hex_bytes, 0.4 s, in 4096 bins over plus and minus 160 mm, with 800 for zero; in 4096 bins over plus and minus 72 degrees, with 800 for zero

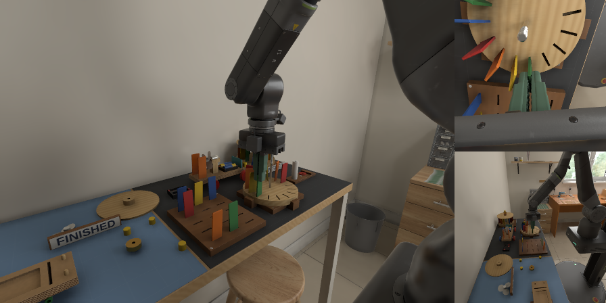R 86 230 563, 0 100 0, 79 0 -62, 3. Base. Camera 1117, 0 28 96, 100 0 0

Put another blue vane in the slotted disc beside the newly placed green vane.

80180479F800800800E24800800800
